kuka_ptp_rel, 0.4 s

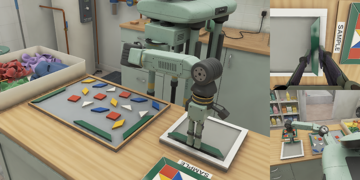R joints -18 111 -90 69 -70 97 -11, 578 493 54, 0 0 -100, 99 17 0, 23. Torso joints 574. Base. Camera 1187 822 576, -62 -64 -46, -72 69 1

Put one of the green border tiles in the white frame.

PTP_REL {A1 0.16, A2 -0.41, A3 -0.22, A4 0.51, A5 -0.26, A6 -0.49, A7 0.21}
GRIP(19.4)
